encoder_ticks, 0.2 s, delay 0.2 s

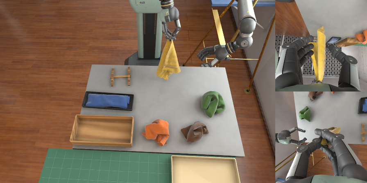R joints 145 -1 -116 79 -52 37 -84, 584 117 1150, 39 24 -89, 1 -97 -25, 0, tips 0 2 142, 23 -7 143, 0 14 150, -23 -8 143. L joints 112 59 -113 77 -66 58 -61, 578 307 961, 0 -76 -65, 100 0 1, 39, tips 0 29 145, 23 -28 146, 0 -27 147, -23 -28 147. Torso joints 606. Base. Camera 1381 -3 1870, -54 -5 -84, -4 100 -4
3703,2032,723,2948,1454,2474,1087,0,0,2,142,23,-7,143,0,14,150,-23,-8,143,3324,2723,757,2921,1302,2711,1358,39,0,29,145,23,-28,146,0,-27,147,-23,-28,147,606,0,0,2048

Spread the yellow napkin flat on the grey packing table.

3703,2032,723,2948,1454,2474,1088,0,0,12,136,23,-7,142,0,-5,143,-23,-8,142,3324,2723,757,2921,1302,2711,1358,39,0,29,145,23,-27,146,0,-27,147,-23,-27,147,606,0,0,2048
